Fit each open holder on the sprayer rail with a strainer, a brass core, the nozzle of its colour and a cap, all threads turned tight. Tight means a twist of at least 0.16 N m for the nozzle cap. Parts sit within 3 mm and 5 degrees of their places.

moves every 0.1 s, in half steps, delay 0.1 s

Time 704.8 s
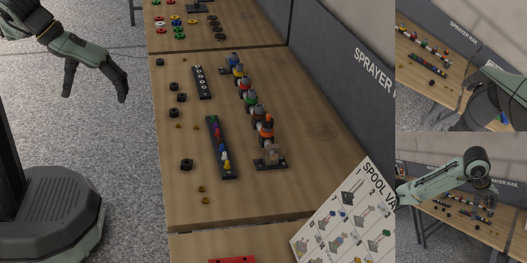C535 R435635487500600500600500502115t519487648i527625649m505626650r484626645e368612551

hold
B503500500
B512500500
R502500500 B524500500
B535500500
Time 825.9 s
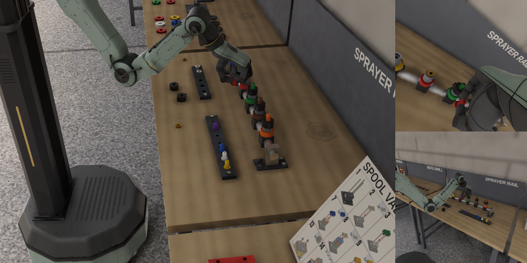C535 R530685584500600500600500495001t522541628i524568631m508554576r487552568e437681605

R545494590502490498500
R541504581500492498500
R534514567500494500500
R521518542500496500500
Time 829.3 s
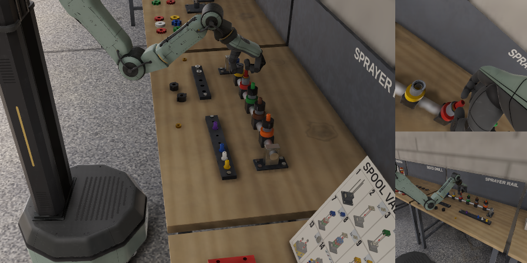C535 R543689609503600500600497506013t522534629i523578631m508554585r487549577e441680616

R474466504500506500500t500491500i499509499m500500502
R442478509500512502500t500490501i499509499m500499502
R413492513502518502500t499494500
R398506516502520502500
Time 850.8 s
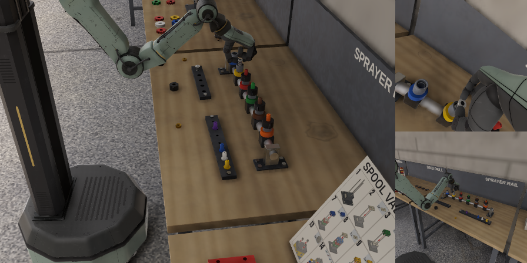C535 R539690635504600504599495511006t522537629i524571630m508553576r487551568e437684626

R500510500
hold
hold
hold
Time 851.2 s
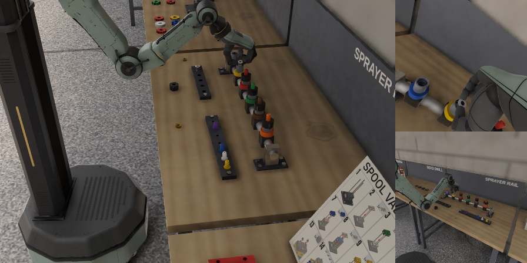C535 R539692635505600504599495511006t522537629i524571630m508553576r487551568e436685626

Rt500503499i500497499
R500500500500498500500t500500499i500499500
Rt500499500i500501500
hold
Rt500499500i500501499
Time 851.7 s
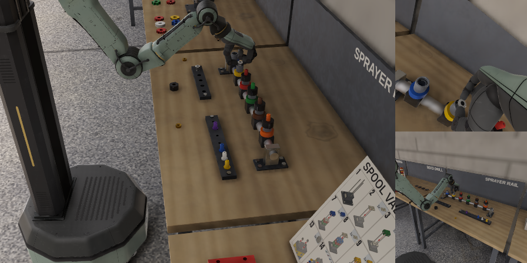C535 R539692635505600504599495511008t522536629i524572631m508553576r487551568e436685625

Rt500498500i500501500
Rt500494501i499505499m500500501r500500501
Rt500495500i499507500m500499506r500498506
Rt500498500m500500507r500499506
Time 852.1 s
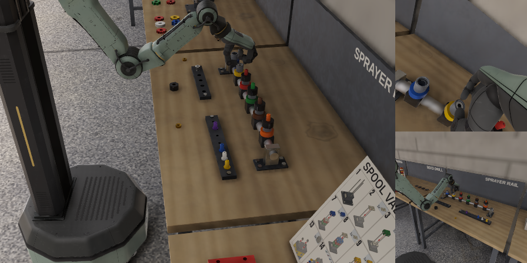C535 R539692635505600504599495511014t522532629i524576630m508553577r487551568e436685625

Rt501502499m500500507r500499507
Rt501501499m500500508r500499507
R497494497t500501500r500499506
R493484494
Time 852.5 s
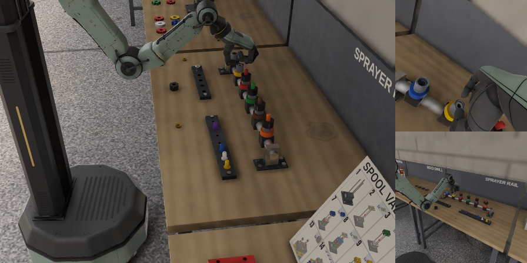C535 R539692635505600504599495511016t522532629i523580630m508553585r487549576e436685625

R479480477500504502500
R458482451499506506500
R439490435500508508500
R431496425500510508500
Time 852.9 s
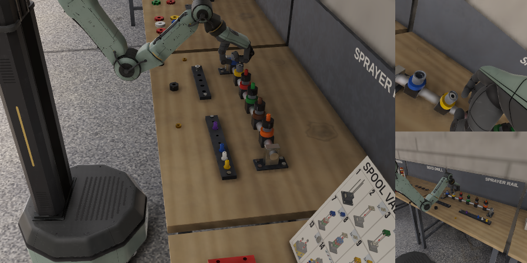C535 R533689627502600503600497508015t522532629i523580630m508552589r487548580e435685623

R427504422498510510500
R427510422498510510500
R427514422500510510500
R427516422500510510500
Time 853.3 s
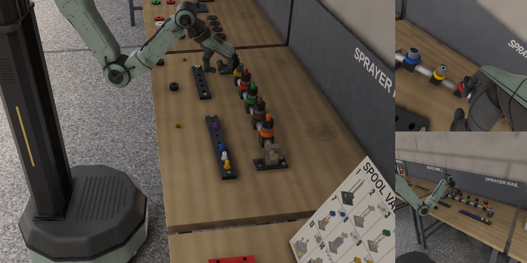C535 R517690610497600503600503500015t522532629i523580630m508552589r487548580e427689618

R427520422498510510500
R427522422498512510500
R429528422498512510500
R431534425498510510500
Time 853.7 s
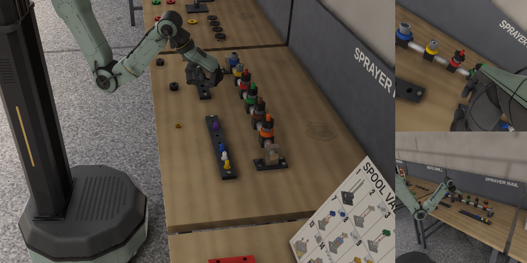C535 R503693595492600503599508493015t522532629i523580630m508552589r487548580e418692613

R432540427498508510500
R434548430498508510500
R444558440498508508500
R457562453499506506500
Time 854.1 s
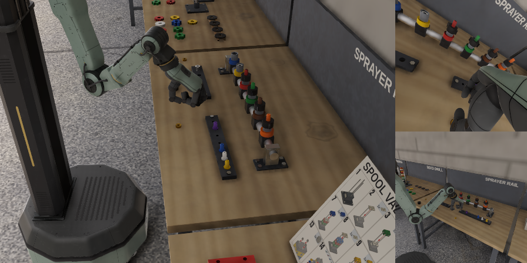C535 R486704577485599503598515485015t522532629i523580630m508552589r487548580e408695611

R474556471499504504500
R489540487
R497524497
hold
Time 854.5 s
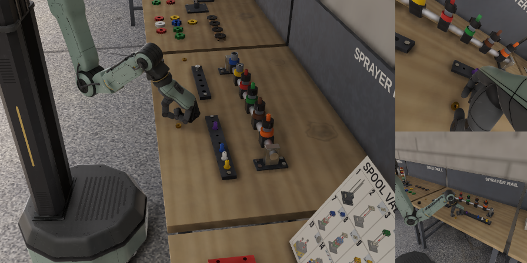C535 R481714572483599504597517483015t522532629i523580630m508552589r487548580e402696613

hold
hold
hold
R500510498
R500520498t500502500i500498500
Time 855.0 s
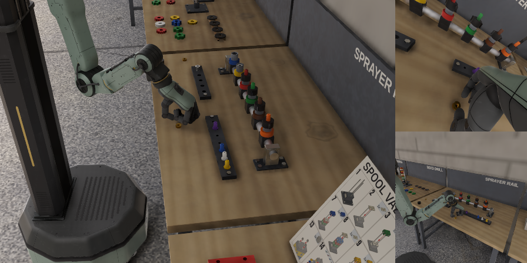C535 R481715572483599503597517483015t522532629i523580630m508552589r487548580e401697614

R500526500t500505500i500495500
R500524500
R500518500i500495500
R500512500t500502500i500495500
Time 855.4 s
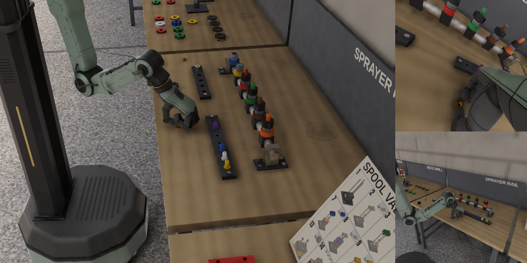C535 R481719571483598503597517483011t522535629i523577631m508552589r487548580e399697615

Ri500496501
R498508502t500497500i500496501
Ri500499501
Rt500501499i500499500r500500499
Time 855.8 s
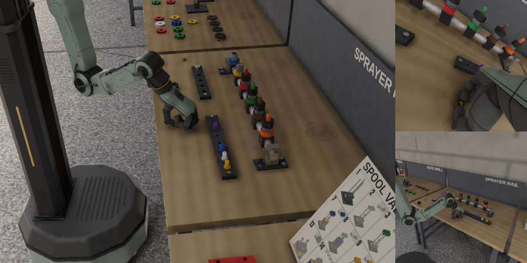C535 R482720571484599503597516483006t522537629i524571630m508552589r487548580e399697615

Rt500505498i500498499m500500497r500500497
Rm500500496r500500496
hold
Rm500500496r500500497
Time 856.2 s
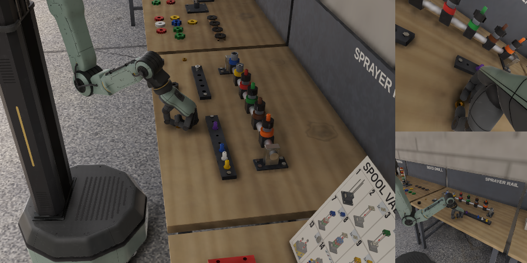C535 R482721571484599503597516483006t522537628i524571629m508552588r487548578e399697615

R498504502m500500496r500500497
R498492502r500501497
R501476504m500500497
R511446513t501504499i501495498m500501497r500501498
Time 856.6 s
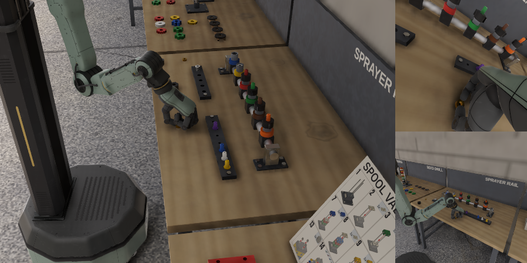C535 R481720571483599503597517483005t522538628i524571630m508552582r487549573e399697615

R525422526500496500500r500501497
R542420542500494502500t501505499i501494498m500501497r500501497
R557430558500492502500m500501497r500501497
R565442568500492500500t500506498r500501498
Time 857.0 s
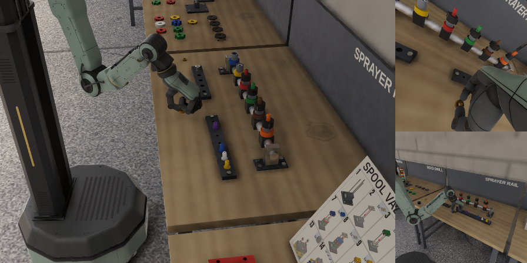C535 R486706577483599502597517485006t522537629i524570630m508553579r487550570e407695612

R568452573502490500500r500501498
R571460576502490500500
R573466576502490498500
R573472578502490498500
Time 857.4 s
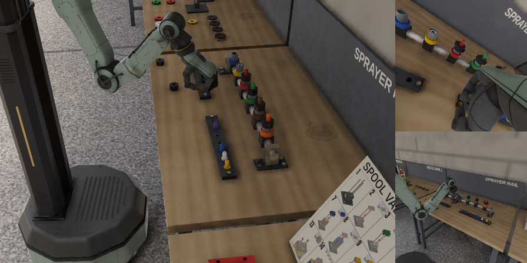C535 R501695593482598501598518492006t522537629i524570630m508554577r487551568e422690612

R573476578500490498500
R574480578500490498500
R574484580500490498500
R576488581500490498500
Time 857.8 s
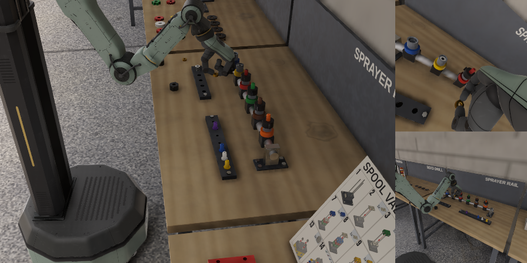C535 R517689610482598500598518499006t522537629i524570630m508554577r487551568e435685617

R574492578500490498500
R570498573500490498500
R560504563500490498500
R542508542
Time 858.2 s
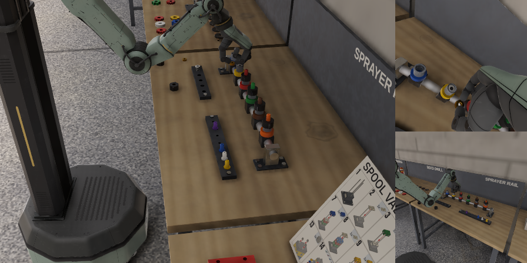C535 R531687626482598499598518506006t522537629i524570630m508554577r487551568e446678624

R524512522502498498500
R508508508
R502504500
R500502498500500498500
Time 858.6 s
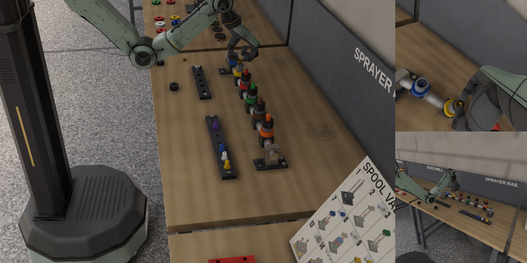C535 R539689634482598498598518510006t522537629i524570630m508554577r487551568e449675627

hold
hold
hold
R500502498
R500506498
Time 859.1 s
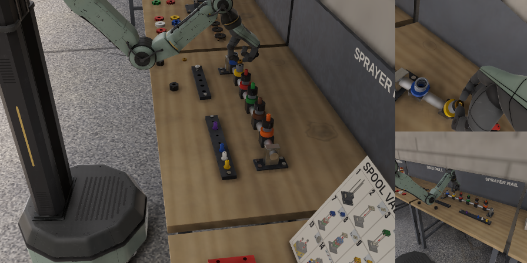C535 R539690634483598499598517510006t522537629i524570630m508554577r487551568e449676627

R500510498
R500510498
R500506500
R500504500
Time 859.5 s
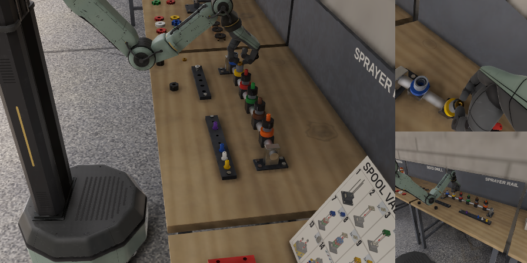C535 R539692634483598499598517510006t522537629i524570630m508554577r487551568e448676627

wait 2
R500500500
hold
Rt500504498i501496498m500500499
R500500500500498500500t500501499i500499499m500500499
Rt500499500i500501500m500500501
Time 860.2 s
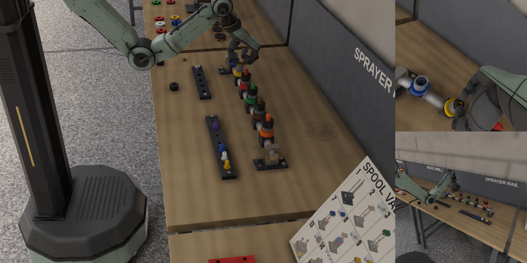C535 R539692634483598499598517510006t522537629i524570630m508554576r487551568e448676627

R500500500500498500500m500500501
Rt500499500i500502500
Rt500498500
Rt500496500i499504500
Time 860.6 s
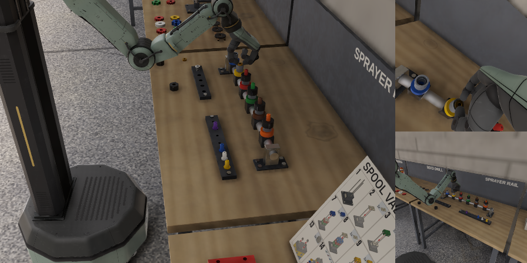C535 R539692634483598498598517511007t522536629i524571630m508554577r487551568e448676626

Rt500494500i499508500m500499504r500499504
Rt500497500m500499507r500499506
Rt500500499m500500507r500499506
R500496500t500502500i500499501m500499509r500498509
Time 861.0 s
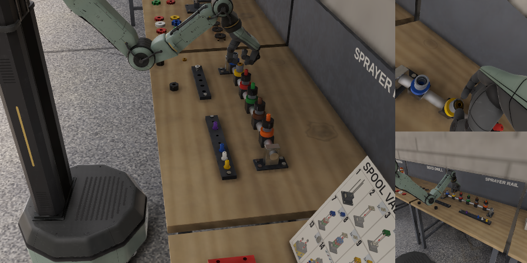C535 R539692634483598498598517511015t522531629i523577630m508554579r487551570e448676626

R498482498t500501500i500499500
R498468489t500503499i500497499m500499503r500499503
R493458459498504498500t500501500i500499500m500500501r500500501
R488456427498506498500
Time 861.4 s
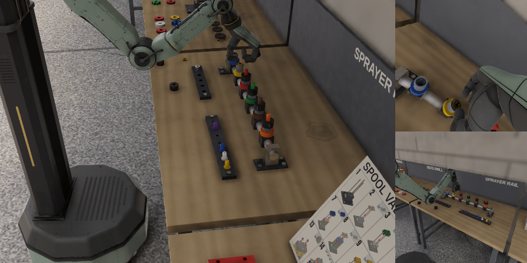C535 R539690633483599498598517511014t522533629i523578631m508552589r487548579e449675626

R484464406501506496500t500502500i500498500m500500499r500500499
R483478396501508496500t500501500i500499500m500500501r500500501
R480490391500508498500
R479494393499508496500t500501500i500501500r500500501
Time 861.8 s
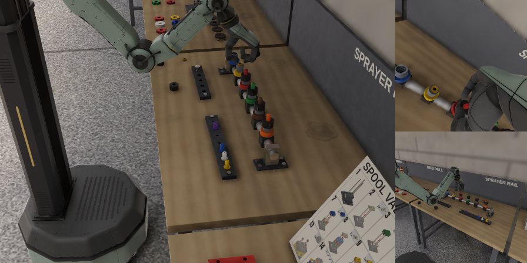C535 R536681614486599499599514506010t522535628i523576630m508552588r487549579e449675617

R482498391499508496500
R482504391499508496500
R482506391499508496500
R480510391499508496500
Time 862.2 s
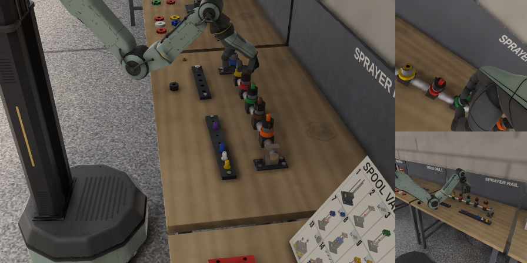C535 R533680590489599500599511500010t522536629i523577630m508552590r487549580e446675606

R481512393499508496500
R481514393499508496500
R481516393499508496500
R481520393499510496500
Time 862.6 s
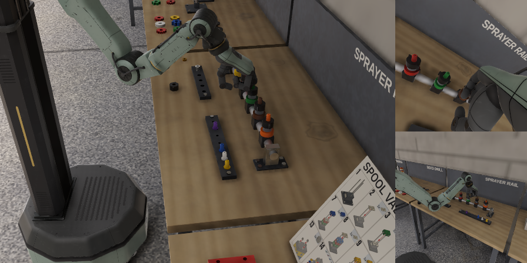C535 R529683569492600501600508495010t522536629i524577630m508552590r487549580e442675595

R481522395499508496500
R481526395497508495500
R483530396497508495500
R482536398499508496500
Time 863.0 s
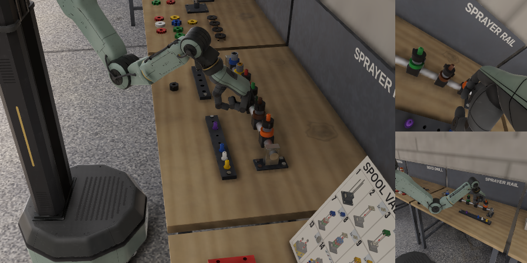C535 R525688542496600501599504488010t522536628i524577630m508552590r487549580e438673585

R482542399499508496500
R482548406499508496500
R487556421497506495500
R491558441497506495500
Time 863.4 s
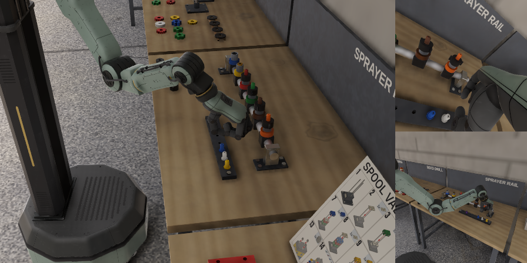C535 R521697520498600501598502482010t522536628i524577630m508552590r487549580e435670576

R495550468
R497534487
R500518500
hold
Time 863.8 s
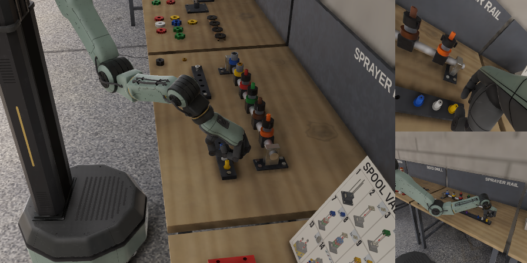C535 R520708511500600501598500480010t522536628i523577630m508552590r487549580e432669574

hold
hold
R500512500
R500524500t500501500i500498500
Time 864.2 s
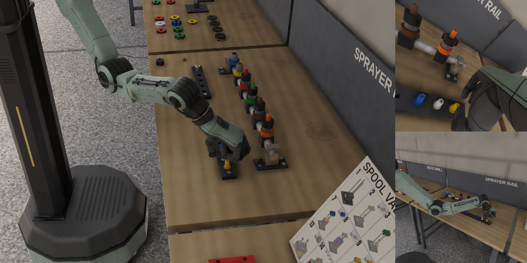C535 R520709511500600500598500480010t522536628i524577630m508552590r487549580e432670574

R500530500t500504500i500495500
R502528500
R500520500i501495500
R500512502t500502500i501495500
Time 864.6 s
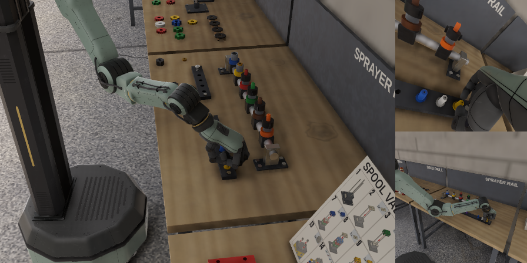C535 R520714511500600500598500480005t522539629i524573631m508552590r487549580e432671575

R500506500i501495500
Rt500502500i500495500
Rt500500499i500499499m500500499
Rt500502498i500498498m500500497r500500497
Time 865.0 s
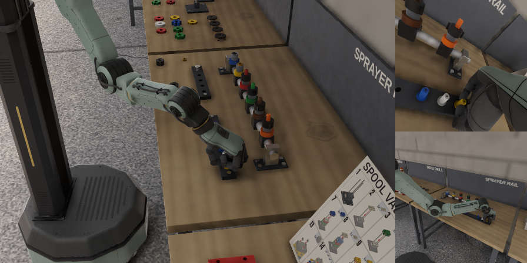C535 R520716511500600500598500480002t522540629i525569631m508552590r487549580e432671575

Rt501505497i501496497m500499496r500500496
Ri501496498m500500496
Rt501506498i501495498m500500496r500500497
Rm500500496r500500497
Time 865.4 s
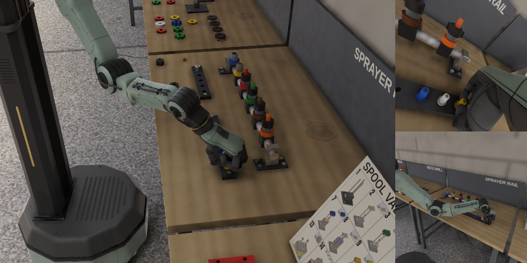C535 R520716511500600500598500480000t522541627i525568630m508552586r487549576e432671575

R500498500m500500496r500500497
R500488502m500500496r500501497
R501472504m500500496r500501497
R502450517500498500500
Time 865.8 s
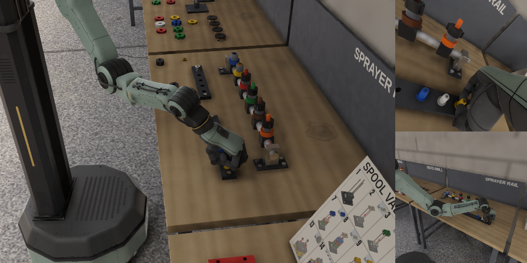C535 R520716511500600500598500480000t523541628i525568630m508552582r487549573e432671575

R504434536m500501497r500501497
R509432559500496500500
R513440577502494502500
R515450587502494502500m500501499r500501498
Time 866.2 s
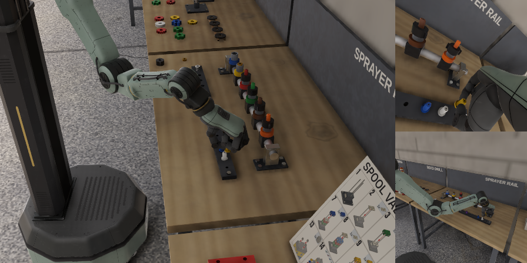C535 R521702519501600500598499482000t522541628i525568630m508553577r487550569e432672578

R516458594502494500500
R515464596502492500500
R517468598502492502500
R516474600502492502500
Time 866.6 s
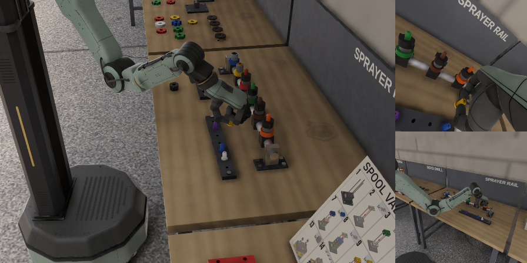C535 R524692539501600500599499486001t522541628i525568630m508554576r487551567e434676586

R516476600502492500500
R516478600500492500500
R516480600500492500500
R518482601502492500500
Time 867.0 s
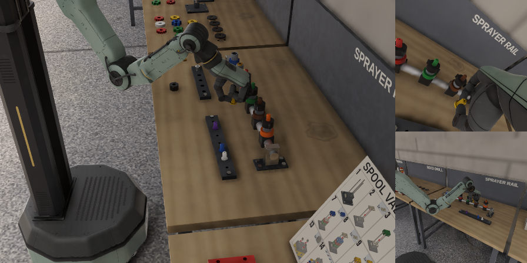C535 R527688558500600500600500491001t522541628i525568630m508554576r487551567e436678595

R518486601502492500500
R516488602502492500500
R516488602502494500500
R516490600502494500500
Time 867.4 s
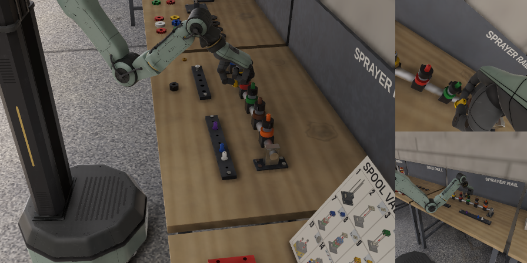C535 R531684583500600500600500498001t523541628i525568630m508554576r487551567e438680604

R518494601500492500500
R518496602500492500500
R516498602502492500500
R516500602502492500500
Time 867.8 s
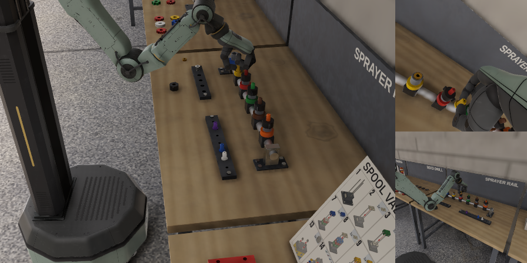C535 R535682605500600500600500503001t522541628i525568630m508554576r487551567e441681614

R517504598500492500500
R516512590500494500500
R512518574502494498500
R508518547502496498500
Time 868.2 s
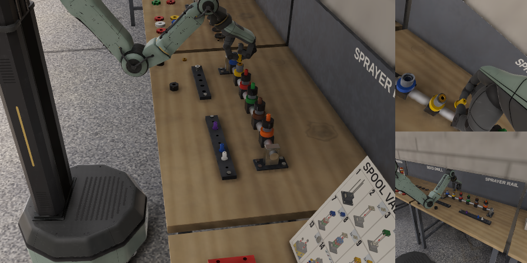C535 R538683625500600500600500508001t523541628i525568630m508554576r487551567e442680623

R503516523
R500512508
hold
hold
